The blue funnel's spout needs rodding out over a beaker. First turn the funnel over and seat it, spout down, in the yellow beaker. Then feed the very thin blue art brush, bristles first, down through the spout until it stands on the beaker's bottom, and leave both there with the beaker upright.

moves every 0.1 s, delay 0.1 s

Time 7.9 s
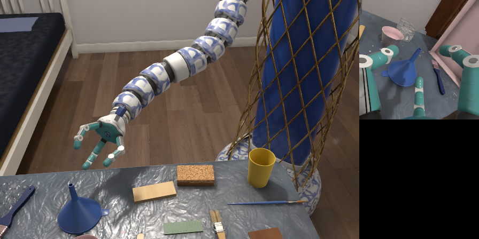C538 R442650401465512407406500535080t500452646i541524647m459524647e520629505

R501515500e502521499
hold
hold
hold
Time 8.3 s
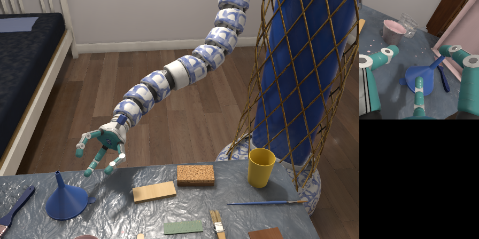C538 R442655401465512407406500535080t500452646i541524647m459524647e520634505

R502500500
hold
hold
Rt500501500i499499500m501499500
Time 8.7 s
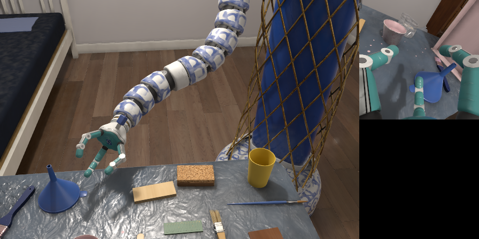C538 R442655401465512407406500535080t500452646i541524647m459524647e520634505

R498496503500501500500t500505500i496497500m504498500
R493493506
R485489513500503500500t500505500i496498500m504498500
R478488519500504500500t500501500i498499500m502499500
R471492524499505500500t500509499i488494498m512493498
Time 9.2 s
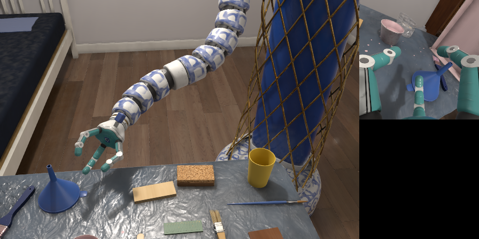C538 R439653404464512408407500537071t500457646i537521647m462522647e519634506

R467498527499506500500t500502500i498499500m502499500
R467506527499506500500t500510498i488494497m511493497
R471512525500506500500t500498501i504502501m496502501
R478514520
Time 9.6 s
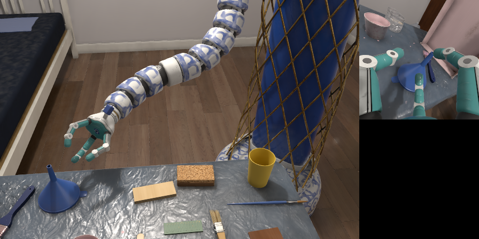C538 R428653412458512410409500542054t500464646i529517645m470517645e514635510

R485512514501503500500t500495501
R492507508500502500500
hold
hold
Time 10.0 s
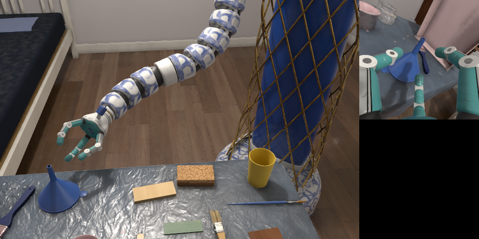C538 R423657417455512412411500545065t500459647i535520647m465520647e512636512

hold
hold
R500499497t500505500i495497500m505497500
R498499493
R495500487t500505500
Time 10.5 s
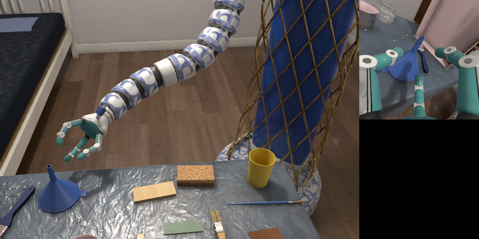C538 R422657416455512412411500546058t500463647i532518647m468518647e511635512

R493502482501500500500t500505500i495497500m505497500
R491503477t500505500i495497500m505497500
R488501474t500505500i495497500m505497500
R487501474t500505500i495497500m505497500
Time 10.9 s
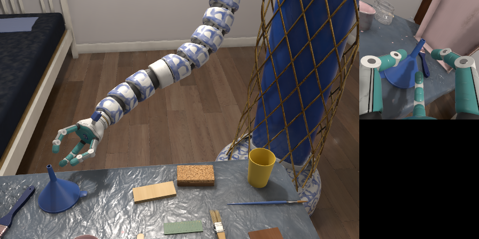C538 R419658409454511412411500546046t500468647i527515647m473515647e504633509

R489503476t500505500i495497500m505497500
R490503478t500505500i495497500m505497500
R492503481t500505500i495497500m505497500
R493502485t500505500i495497500m505497500
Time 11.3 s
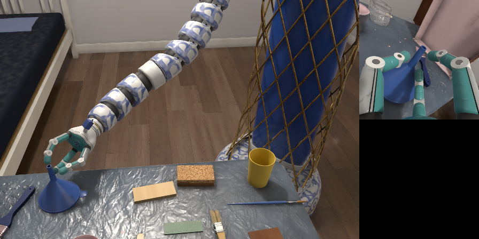C538 R415659402455511412411500546034t500475647i521512647m479512647e495629506

R494501490t500505500i495497500m505497500
Rt500505500i495497500m505497500
Rt500505500i495497500m505497500
Rt500500499i495497500m506497500
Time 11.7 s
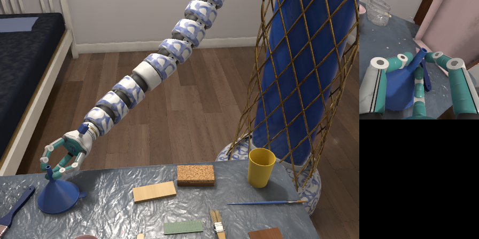C538 R414660399454512412411500546023t500479647i516509647m483510648e491627504

Rt500499499i499499499m506496499
R501498500i500500499m507496499
Rm506496499
R501498500m506496499
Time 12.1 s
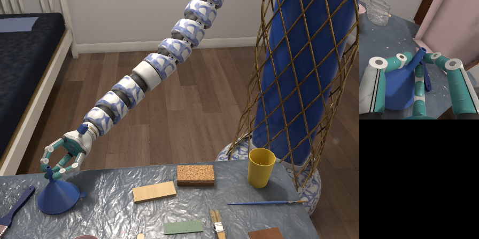C538 R413660399455512412411500546020t500477647i515509647m489508648e491627504

Rm506495499
Rt500501500m506495499
Rt500503499i497498499m505496497
Rt500509497i490494495m511493492
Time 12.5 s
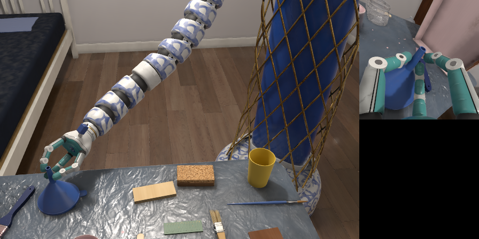C538 R413660399455512412411500546018t500476647i515509647m492506648e491627504

Rt500514494i484491491m516489488
Rt500515493i485491490m516488487
Rt500515493i488493493m514488489
hold
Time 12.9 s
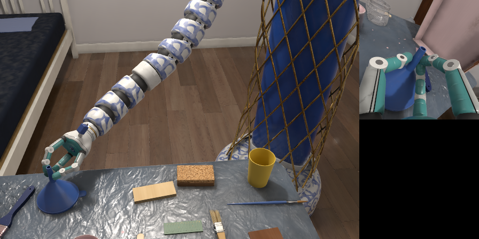C538 R413660399455512412411500546010t500478646i508505643m497506645e491627504

Rm513488490
Rt500514494
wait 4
R502499501
hold
hold
hold
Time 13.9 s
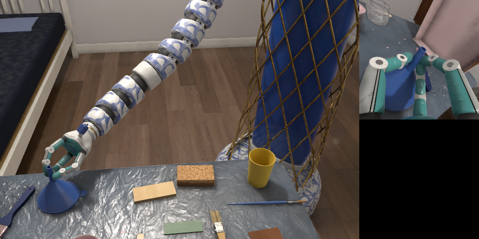C538 R414660399455512412411500546010t500478646i508505644m496506645e491627504

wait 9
R502496500501500501500t500517492i486491490m515486487
R503492499502499501500t500518492i485491490m516485487
R505486498504499503500
R506481498506498504500
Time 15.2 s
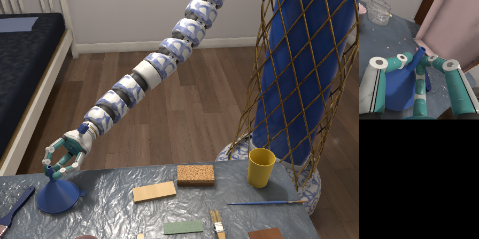C538 R414658399455514412411498545009t500478646i508505643m497506645e492626504

R507480497509497506500
R508480496510497508500
R509481494512496509500
R510483494513495510500e503475495
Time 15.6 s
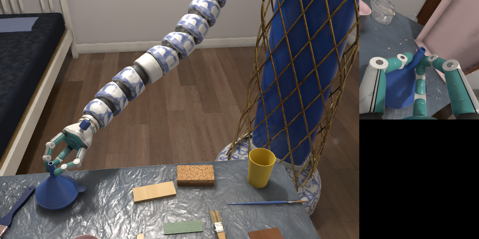C538 R417653397456520412410487542009t500478646i508505643m497506645e495619503

R510484494514495511500
R512486493515495511500e503473495
R512485492516495512500e505473492
R511485492516494512500e509479486
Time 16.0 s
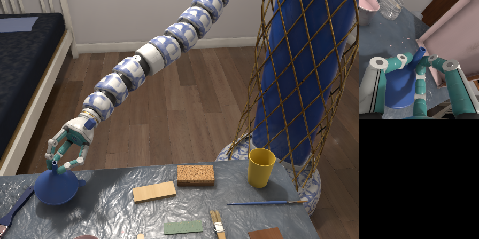C538 R420649395458529414411470533009t500478646i508505643m497506645e496611500

R511487493517494513500e517485480
R512492493518494513500e521490477
R515497492519494513500
R514498493519495513500
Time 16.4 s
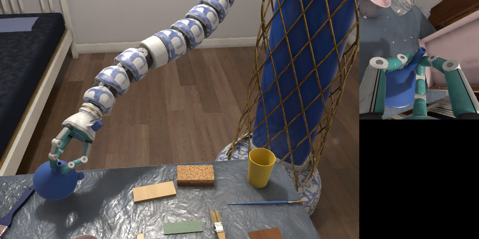C538 R423646392459540418414452519009t500478646i508505643m497506645e502606494

R516500492519495513500
R515500493519495514500
R515500492519495514500
R514501493520495514500
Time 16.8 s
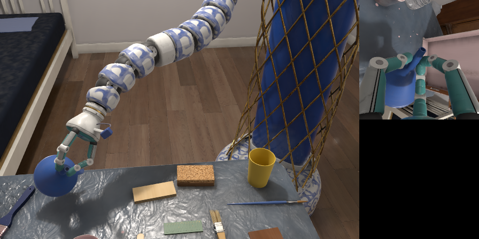C538 R428647390458551425422438502009t500478646i508505643m496506645e508604487

R515503493520495514500
R515506493519494514500
R514509494519494514500
R514512495519494514500
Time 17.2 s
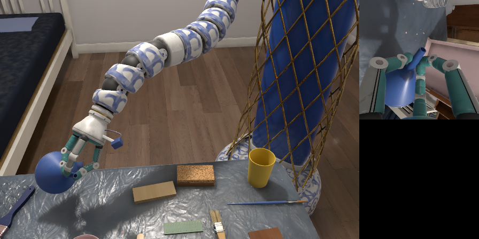C538 R432649388454560434433428482009t500478646i508505643m496505645e513603481

R514512495519495514500
R514513495519495514500
R513512495519495514500
R513512495519494514500
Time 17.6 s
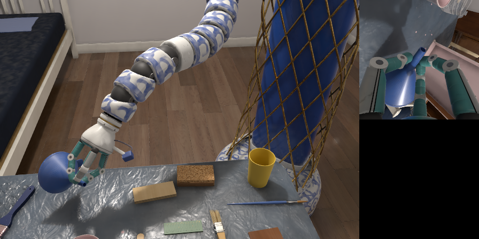C538 R436654386448566445446425462009t500478646i508505643m496505645e517605476

R513514496520494514500
R514517496520494514500
R513520497520494514500
R513522497519494514500
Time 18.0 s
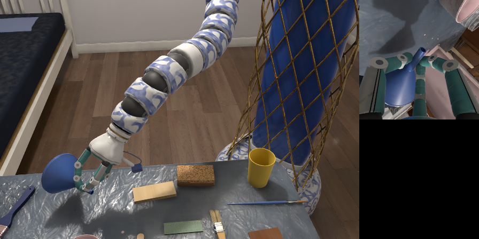C538 R440660385442568456461429442009t500478646i508505643m496505645e520607471

R513524498519494514500
R513525499519494514500
R511524499517495513500
R509522500515496511500
